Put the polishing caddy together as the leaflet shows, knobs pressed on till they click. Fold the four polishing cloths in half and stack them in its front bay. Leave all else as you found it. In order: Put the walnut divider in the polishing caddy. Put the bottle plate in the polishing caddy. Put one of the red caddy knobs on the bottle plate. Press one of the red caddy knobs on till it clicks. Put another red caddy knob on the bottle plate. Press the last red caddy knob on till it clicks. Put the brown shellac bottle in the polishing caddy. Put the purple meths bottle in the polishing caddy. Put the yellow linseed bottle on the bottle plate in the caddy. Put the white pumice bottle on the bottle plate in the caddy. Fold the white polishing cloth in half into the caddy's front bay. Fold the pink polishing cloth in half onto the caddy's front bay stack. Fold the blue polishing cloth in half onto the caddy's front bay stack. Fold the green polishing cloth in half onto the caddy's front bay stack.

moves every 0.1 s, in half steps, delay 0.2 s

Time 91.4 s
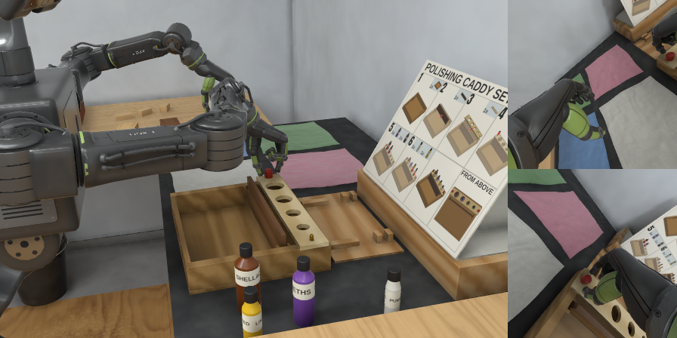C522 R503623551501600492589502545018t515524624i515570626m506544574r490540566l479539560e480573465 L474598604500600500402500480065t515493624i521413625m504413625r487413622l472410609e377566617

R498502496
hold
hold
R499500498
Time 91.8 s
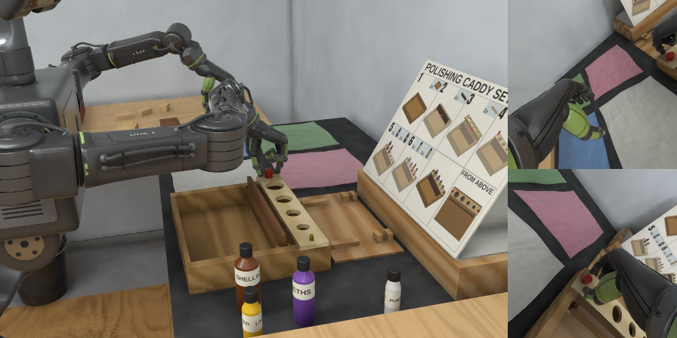C522 R503623551501600492589502545018t515524624i515570626m506544574r490540566l479539560e480574465 L474598604500600500402500480065t515493624i521413625m504413625r487413622l472410609e377566617

hold
R497500497
hold
R498502496
R499504498
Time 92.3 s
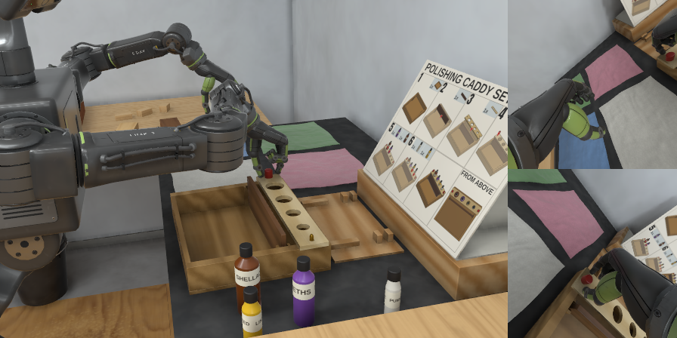C522 R503624551501600492589502545018t515524624i515570626m506544574r490540566l479539560e480574465 L474598604500600499402500480065t515493624i521413625m504413625r487413622l472410609e377566617

R499508498
R497510497
R497514497
R497520497
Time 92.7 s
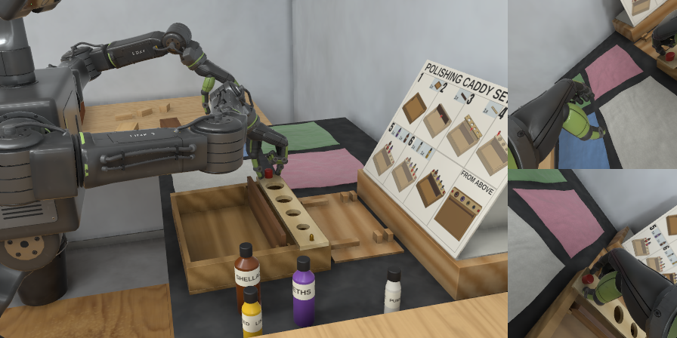C522 R503624551502600493589502545018t515524624i515569625m506544574r490540566l479539560e480575465 L474598604500600500402500480065t515493624i521413625m504413625r487413622l472410609e377566617

R497522497
R496526495497500503500
R496528495i500502501
R496530495
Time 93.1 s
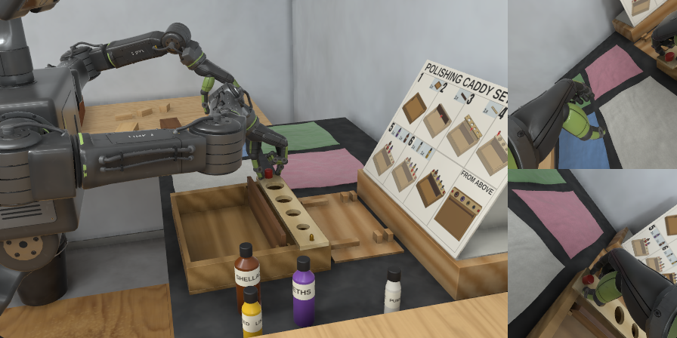C522 R503625551503600494589500545017t515524624i515569625m506543574r490540566l479539560e480575465 L474598604500600500402500480065t515493624i521413625m504413625r487413622l472410609e377566617

hold
Ri500503501
hold
Rt501500500
R498528494
R498524494e499500503
R498518494i501504502e499500503
